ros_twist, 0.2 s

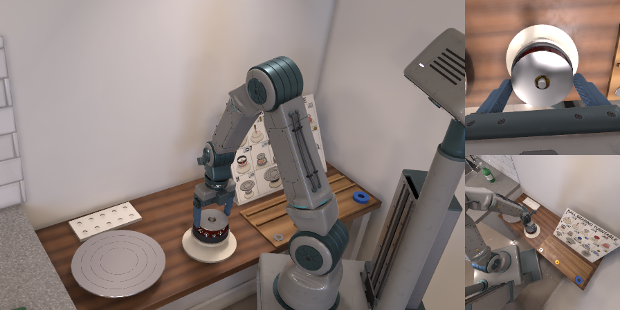R 304 -273 108, 0 -1 -100, -81 -59 0, 96. Base. Camera 326 865 1060, -4 -84 -54, -99 -2 10

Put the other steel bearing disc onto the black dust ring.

twist: {linear: {x: 0.004, y: 0.004, z: -0.011}, angular: {x: 0.00, y: 0.00, z: 0.00}}
gripper: {position: 0.090}
cmd_vel: {linear: {x: 0.000, y: 0.000}, angular: {z: 0.00}}
